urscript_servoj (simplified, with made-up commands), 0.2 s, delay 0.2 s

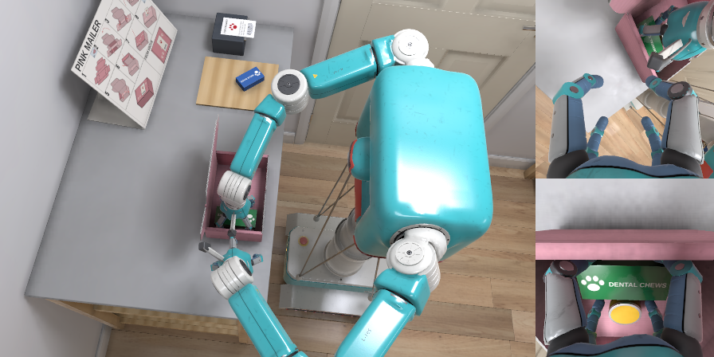R joints 83 -1 -82 55 -96 78 -65, 442 93 872, 0 0 -100, 73 -69 0, 96, tips 0 -54 123, 54 0 123, 0 55 123, -54 0 123. L joints 65 77 -66 114 -75 64 -27, 415 252 989, 1 -40 -92, 29 -88 39, 77, tips 0 45 124, 46 0 124, 0 -45 123, -46 0 123. Torso joints 484. Base. Camera 365 531 2115, 0 -42 -91, -99 -10 5
right: servoj([1.4571, -0.0208, -1.4339, 0.9547, -1.6785, 1.3588, -1.1287])
right: rq_move(62)
right: set_thumb([0.000, -0.054, 0.123])
right: set_index([0.054, 0.000, 0.123])
right: set_middle([0.000, 0.055, 0.123])
right: set_ring([-0.054, 0.000, 0.123])
left: servoj([1.1297, 1.3372, -1.1534, 1.9878, -1.3082, 1.1218, -0.4634])
left: rq_move(99)
left: set_thumb([0.000, 0.045, 0.124])
left: set_index([0.046, 0.000, 0.124])
left: set_middle([0.000, -0.045, 0.123])
left: set_ring([-0.046, 0.000, 0.123])
set_torso([0.484])
set_base([0.000, 0.000, 0.0000])

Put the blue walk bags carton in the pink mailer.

right: servoj([1.4902, 0.0074, -1.4130, 1.0010, -1.6595, 1.3897, -1.1081])
right: rq_move(64)
right: set_index([0.053, 0.000, 0.123])
right: set_middle([0.000, 0.054, 0.123])
left: servoj([1.1301, 1.3372, -1.1534, 1.9885, -1.3085, 1.1219, -0.4626])
left: rq_move(98)
left: set_thumb([0.000, 0.046, 0.124])
left: set_middle([0.000, -0.046, 0.123])
set_base([0.000, 0.000, 0.0002])
